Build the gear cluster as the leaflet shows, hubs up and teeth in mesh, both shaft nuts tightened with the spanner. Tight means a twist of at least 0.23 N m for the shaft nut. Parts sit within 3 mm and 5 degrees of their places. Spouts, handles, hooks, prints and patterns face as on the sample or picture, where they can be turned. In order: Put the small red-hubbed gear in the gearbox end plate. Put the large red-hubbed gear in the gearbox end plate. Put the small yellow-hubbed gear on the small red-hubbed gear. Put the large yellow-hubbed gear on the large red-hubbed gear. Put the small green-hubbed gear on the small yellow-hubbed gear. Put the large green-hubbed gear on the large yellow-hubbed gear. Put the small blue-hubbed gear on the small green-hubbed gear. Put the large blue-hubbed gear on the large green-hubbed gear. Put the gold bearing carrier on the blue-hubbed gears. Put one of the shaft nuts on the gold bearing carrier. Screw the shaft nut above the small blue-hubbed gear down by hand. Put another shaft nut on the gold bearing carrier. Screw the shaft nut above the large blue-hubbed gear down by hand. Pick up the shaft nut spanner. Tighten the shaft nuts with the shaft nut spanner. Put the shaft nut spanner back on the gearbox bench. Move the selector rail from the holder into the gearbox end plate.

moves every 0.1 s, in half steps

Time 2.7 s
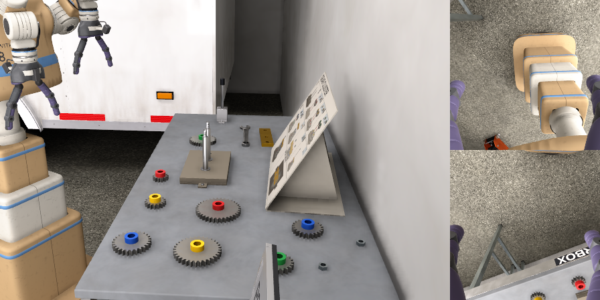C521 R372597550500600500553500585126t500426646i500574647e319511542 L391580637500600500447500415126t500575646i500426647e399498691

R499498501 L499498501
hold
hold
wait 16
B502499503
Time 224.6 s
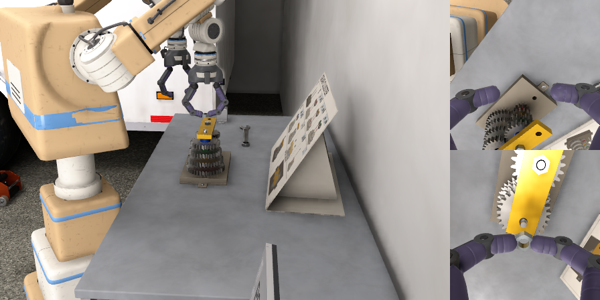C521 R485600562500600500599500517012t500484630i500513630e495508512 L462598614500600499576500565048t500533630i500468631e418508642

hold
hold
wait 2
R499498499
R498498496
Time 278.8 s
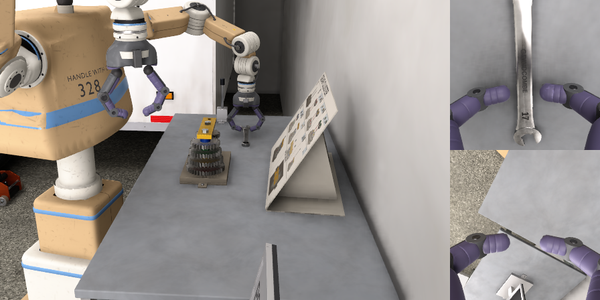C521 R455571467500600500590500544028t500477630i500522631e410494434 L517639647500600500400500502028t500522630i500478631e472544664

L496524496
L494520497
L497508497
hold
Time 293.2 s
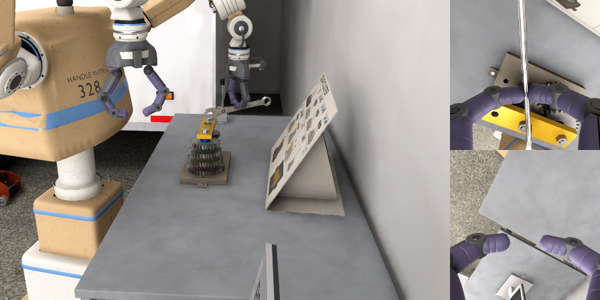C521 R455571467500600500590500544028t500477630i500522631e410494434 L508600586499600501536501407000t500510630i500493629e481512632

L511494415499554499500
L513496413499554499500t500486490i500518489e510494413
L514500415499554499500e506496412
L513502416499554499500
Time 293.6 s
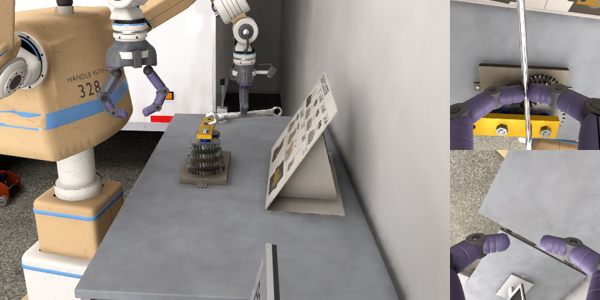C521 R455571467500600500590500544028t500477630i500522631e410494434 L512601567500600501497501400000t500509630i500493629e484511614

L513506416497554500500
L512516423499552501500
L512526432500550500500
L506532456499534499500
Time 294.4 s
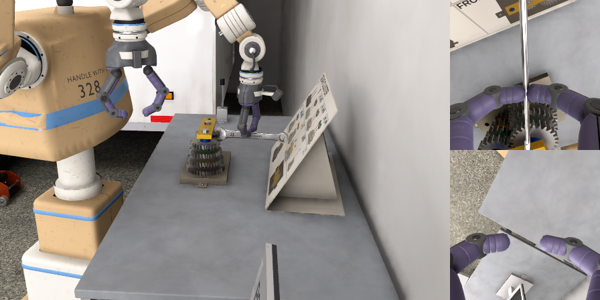C521 R455571467500600500590500544028t500477630i500522631e410494434 L515609550500600501456500410000t500509630i500493630e484517593

hold
hold
hold
hold
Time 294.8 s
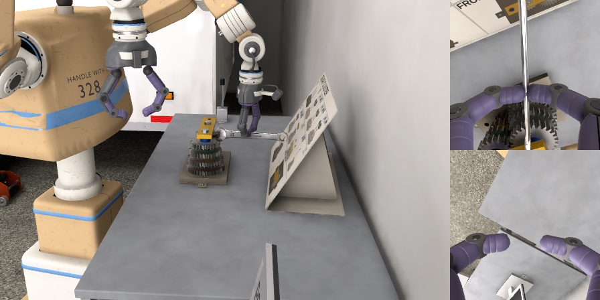C521 R455571467500600500590500544028t500477630i500522631e410494434 L515609550500600501457500410000t500509630i500493630e484517593

L497498506t500486489
hold
hold
L499496501
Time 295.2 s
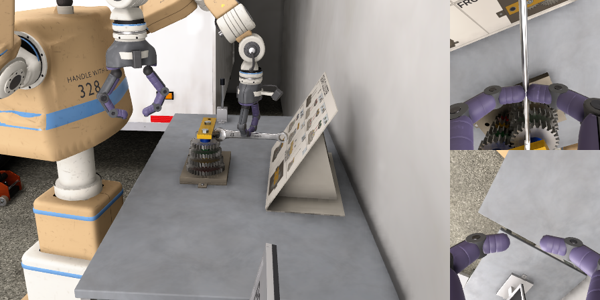C521 R455571467500600500590500544028t500477630i500522631e410494434 L515609551500600500457500410000t500509630i500493630e484517594

hold
L497492503
L497482503
L497468503
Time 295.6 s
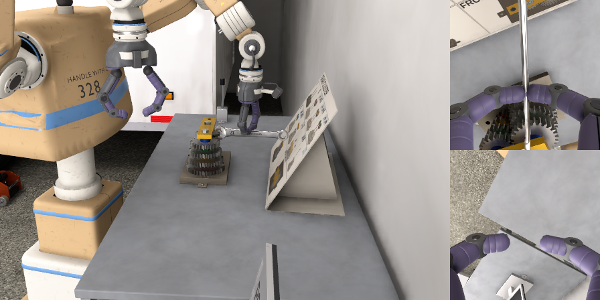C521 R455571467500600500590500544028t500477630i500522631e410494434 L515607551500600501457500410000t500509630i500493630e484516594

L499454504500496500500
L498454511500482500500
L497468524500462500500
L495484534500450503500
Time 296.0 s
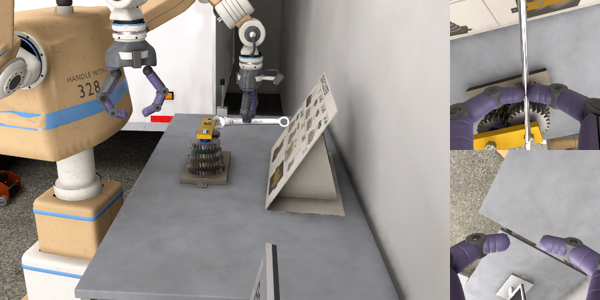C521 R455571467500600500590500544028t500477630i500522631e410494434 L515600554500600500474500404000t500509630i500493630e482512596

L497494541500444503500t500485488i500518489
L497500541501444501500
L497504541501444501500
L496504540501444501500
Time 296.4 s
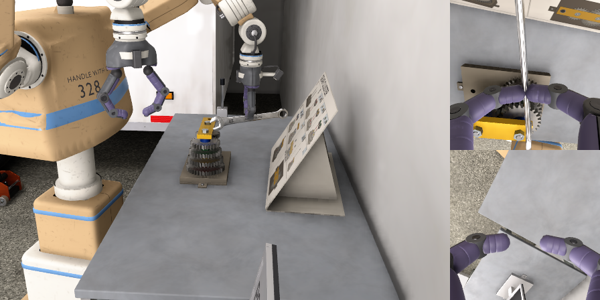C521 R455571467500600500590500544028t500477630i500522631e410494434 L514600562498600500514501401000t500509630i500492630e484513604

L497506541500444500500
L497506541499444501500
L496508540499446501500
L496508540501444501500
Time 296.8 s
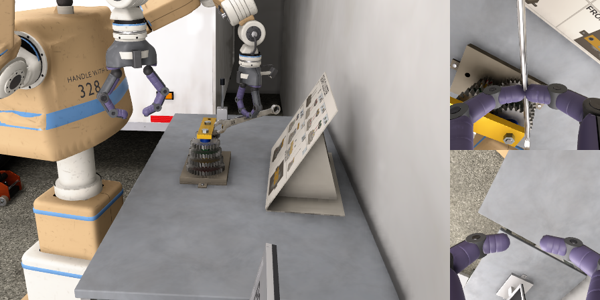C521 R455571467500600500590500544028t500477630i500522631e410494434 L514602570498600499552500415000t500508630i500492631e486516614

L497506538500444500500
L497506538499444501500
L496508540499444501500e501512537
L497508538499446501500e500512535
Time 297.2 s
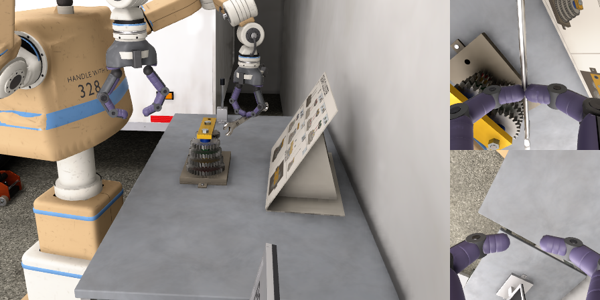C521 R455571467500600500590500544028t500477630i500522631e410494434 L514605578498600497582500443000t500508630i500492631e487519623

L497508538500446500500e498512537
L496510537500446500500
L497510538500444500500
L497508538500444500500e492504531
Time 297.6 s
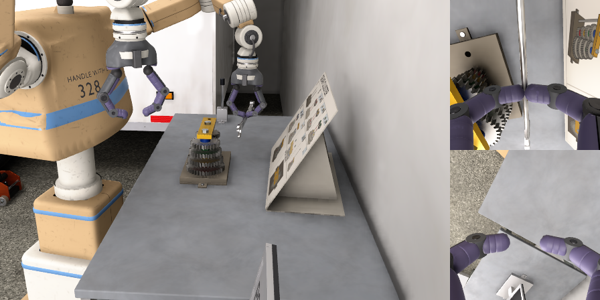C521 R455571467500600500590500544028t500477630i500522631e410494434 L514607586499600496598500480000t500508630i500492631e486522631

L496508537500444500500e490500531
L496508537497444500500e491506533
L497510538497444500500
L497510538500444500500
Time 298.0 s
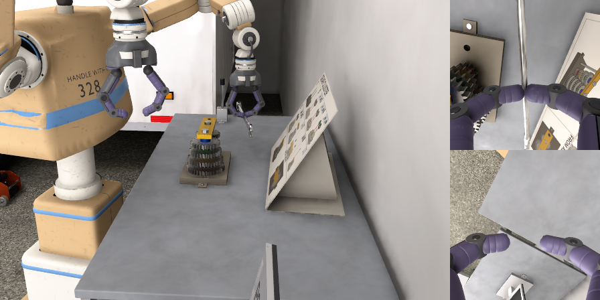C521 R455571467500600500590500544028t500477630i500522631e410494434 L514610594501600495598500520000t500508630i500492631e484523639

L496510537500444500500
L496508537500444500500
L496510537499444499500t500487489i500520487
L497510538499444499500
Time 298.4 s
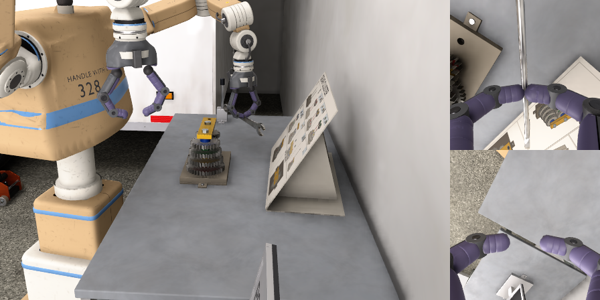C521 R455571467500600500590500544028t500477630i500522631e410494434 L513613602503600495581500558000t500508630i500492631e482527646

L497510535500446500500
L497508535501446499500
L497510535500444497500e488508522
L497510535500444497500
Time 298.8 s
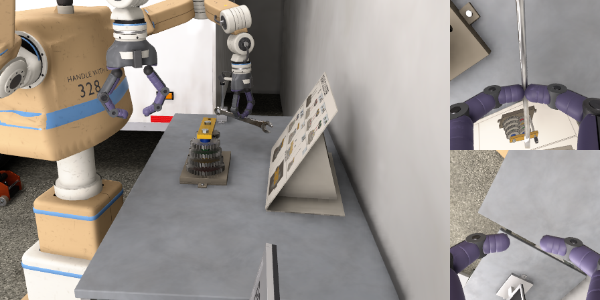C521 R455571467500600500590500544028t500477630i500522631e410494434 L513616610506600497552500585000t500508630i500492631e479530652

L496510537499444499500
L496508537500444500500
L497510535501444499500
L497510535501444499500
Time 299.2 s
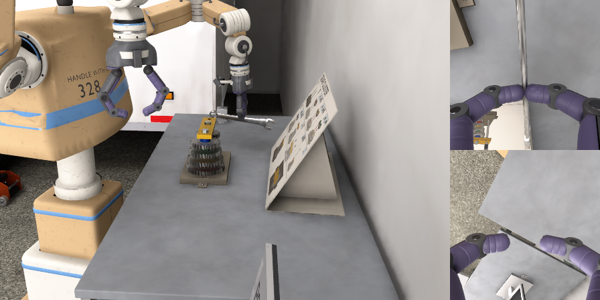C521 R455571467500600500590500544028t500477630i500522631e410494434 L513618618508600499513500599000t500508630i500492631e476532657

L497510535500446497500
L497510535500444497500
L495512534501444499500
L495512534501444499500e493506510
